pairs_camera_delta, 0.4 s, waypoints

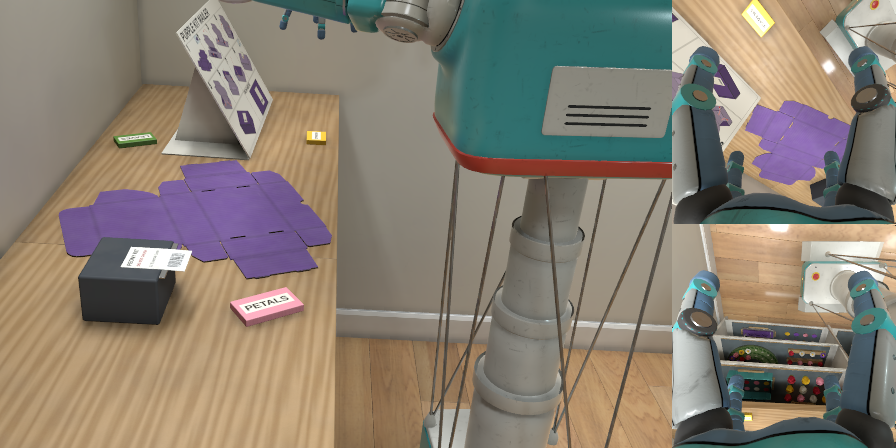R 481 -297 1621, -4 89 44, -64 32 -70, 126, tips 0 -73 123, 72 0 123, 0 72 123, -72 0 123. L -35 -408 1588, -6 89 45, 99 1 10, 126, tips 0 73 123, 73 0 123, 0 -73 123, -73 0 123. Base. Camera 1433, 6 -89 -45

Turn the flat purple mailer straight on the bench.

R: position x=+0 y=+0 z=+0 index index_x=+0 index_y=+0 index_z=+0 middle middle_x=+0 middle_y=+0 middle_z=+0 ring ring_x=+0 ring_y=+0 ring_z=+0 | L: position x=+0 y=+0 z=+0 rotation rx=+0.1 ry=+0.0 rz=+0.0 | base forward=+3 left=-2 turn_left=+1.8
